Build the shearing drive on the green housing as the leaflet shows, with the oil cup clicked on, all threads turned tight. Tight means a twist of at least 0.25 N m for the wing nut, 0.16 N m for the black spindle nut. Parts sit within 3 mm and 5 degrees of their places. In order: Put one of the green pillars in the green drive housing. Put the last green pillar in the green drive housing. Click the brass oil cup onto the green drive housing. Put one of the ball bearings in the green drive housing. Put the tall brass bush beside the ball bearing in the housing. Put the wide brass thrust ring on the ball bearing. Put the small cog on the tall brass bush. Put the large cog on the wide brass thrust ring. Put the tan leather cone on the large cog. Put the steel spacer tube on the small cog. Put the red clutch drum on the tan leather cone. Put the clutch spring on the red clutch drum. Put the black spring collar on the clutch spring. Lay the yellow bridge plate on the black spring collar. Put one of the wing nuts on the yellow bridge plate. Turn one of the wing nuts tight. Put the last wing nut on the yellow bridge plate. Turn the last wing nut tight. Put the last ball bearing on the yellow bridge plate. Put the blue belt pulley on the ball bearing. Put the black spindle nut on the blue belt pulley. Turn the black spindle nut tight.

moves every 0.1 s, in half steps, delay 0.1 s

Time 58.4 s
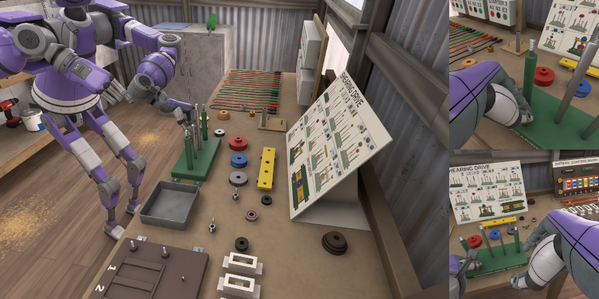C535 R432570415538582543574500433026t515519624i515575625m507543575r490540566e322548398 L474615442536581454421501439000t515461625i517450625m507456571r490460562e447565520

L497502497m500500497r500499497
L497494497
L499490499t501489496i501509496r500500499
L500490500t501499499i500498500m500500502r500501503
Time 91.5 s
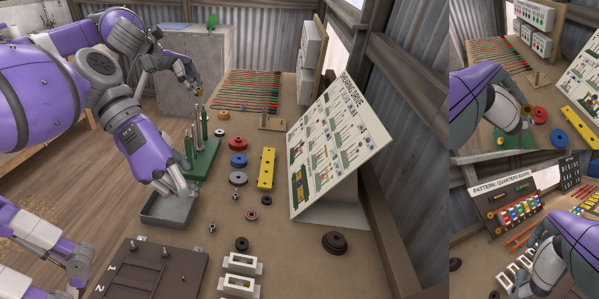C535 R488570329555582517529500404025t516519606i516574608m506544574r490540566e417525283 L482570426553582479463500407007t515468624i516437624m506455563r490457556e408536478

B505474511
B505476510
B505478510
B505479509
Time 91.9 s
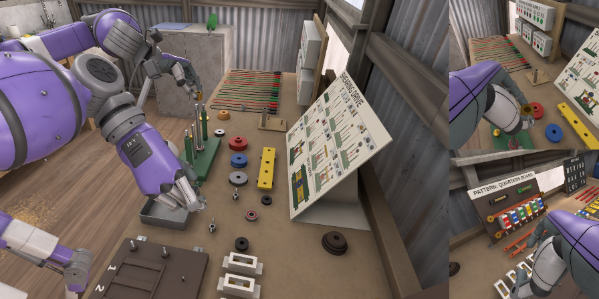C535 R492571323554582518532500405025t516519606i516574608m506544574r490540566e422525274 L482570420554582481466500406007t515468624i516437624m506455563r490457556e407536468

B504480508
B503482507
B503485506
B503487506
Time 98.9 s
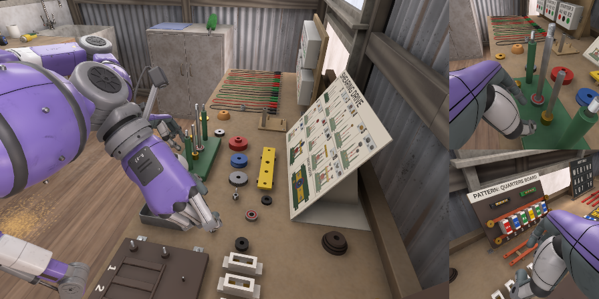C535 R496571316553582520536500407025t516519606i516574608m506544574r490540566e429526263 L466611419556582488479500402017t515475624i515431625m507456574r490460566e399555463

Lt500522502i499477501
Lt500531499i500470498
Lt500528497i501475496
hold
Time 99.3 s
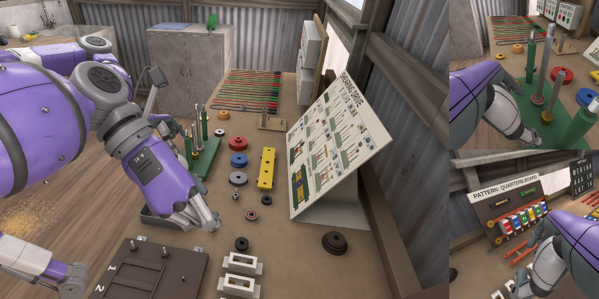C535 R496571316553582520536500407025t516519606i516574608m506544574r490540566e429525263 L466611419556582488479500402055t515500626i514404626m507456574r490460566e399555463

hold
Li500498500
hold
hold
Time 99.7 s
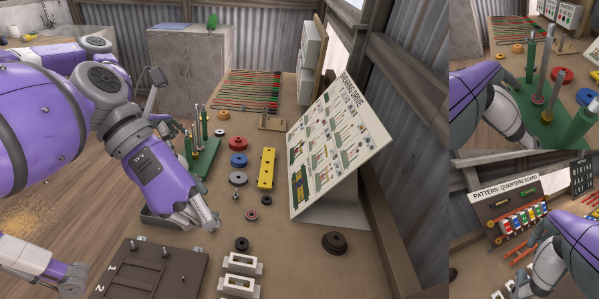C535 R496571316553582520536500407025t516519606i516574608m506544574r490540566e429525263 L466611419556582488479500402072t515512623i515394623m507456574r490460566e399555463

hold
L501502518500504503500t500491501i500505501
L504504540501508504500t500485501i500511502
L509508574503512506500t500486499i500512501
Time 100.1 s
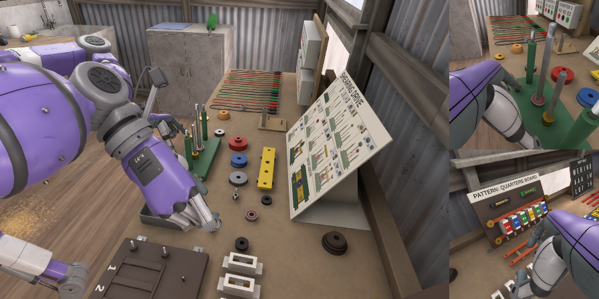C535 R496571316553582520536500407025t516519606i516574608m506544574r490540566e429525263 L467611421555583487477500403065t515507624i515398625m507456574r490460566e398555463

L511512597504516507500t500489494i500513496
L512514609505520509500t500490488i500512490
L513514614505520509500t501489484i501512483
L514514615504520510500t501492495i500503498
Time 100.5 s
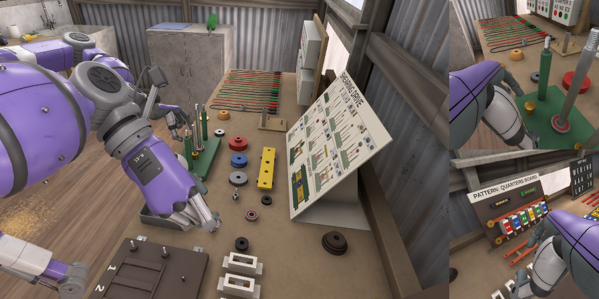C535 R496571316553582520536500407025t516519606i516574608m506544574r490540566e429526263 L469614441548586483465501406039t515490616i515416619m507456574r490460566e383554470

L514514615504520510500t500493499i501507496m500500498r500500498
L515514612505520509500t500499497i500502495m499500500r500500501
L513514614505520509500t499498497i500505496r500500499
L515514612505520509500t500494497i500505499m500500498r500500497e494494503
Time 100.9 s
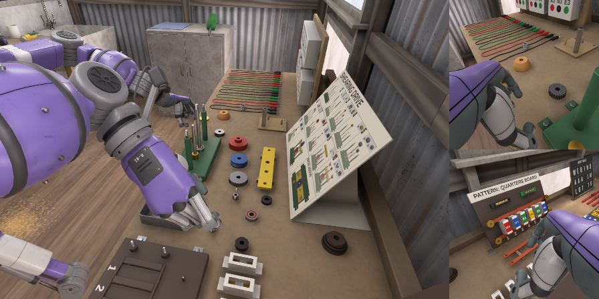C535 R496571316553582520536500407025t516519606i516574608m506544574r490540566e429525263 L471617464539590480452501412029t516483610i516423610m506456573r490460566e372553473

L515514612504520510500t500502499i500499498m500500501r500500501e507492499
L516514611505520509500t500500499i500500498m500500501r500500501
L512514604505520509500t500497499i500503498m500500499r500500499
L509510582507516507500t500502499i500498499m500500501r500500501
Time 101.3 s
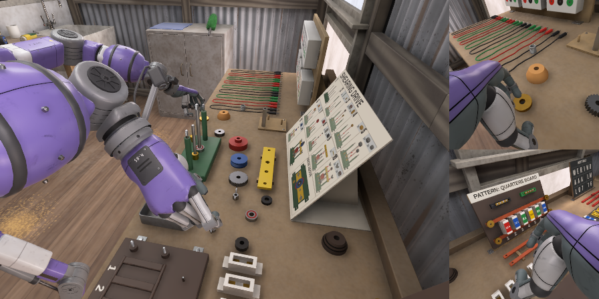C535 R496570316553582520536500407025t516519606i516574608m506544574r490540566e429525263 L474620488530593477440500420028t516482608i516424609m506456574r490460566e373552473

L508504555504510504500r500500501
L505502526
L501502510
hold
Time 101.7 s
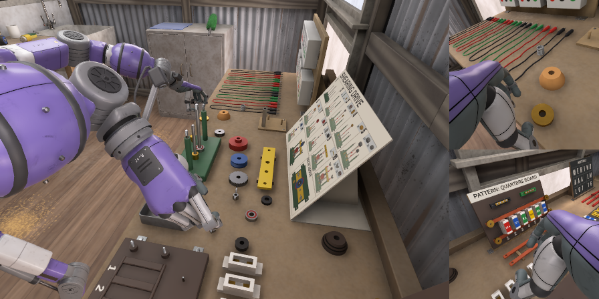C535 R496571316553582520536500407025t516519606i516574608m506544574r490540566e429525263 L475621498526594477435499424030t516484607i516422608m506457574r490460566e378553472

hold
L507508493
L515518486
L522528480
